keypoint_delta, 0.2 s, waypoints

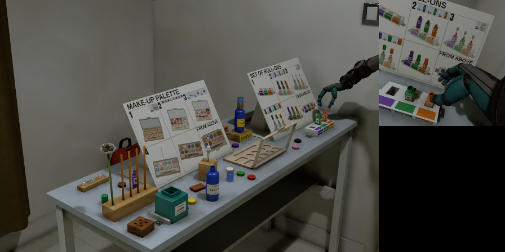R 598 637 2030, -36 88 -32, -62 4 78, 35, tips 12 16 105, 18 63 106, 4 63 105. Base. Camera 739, 0 34 94, 100 0 0

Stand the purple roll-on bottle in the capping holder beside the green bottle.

R491447483469505527501504554t500500500i500500500m500500500 B500499500
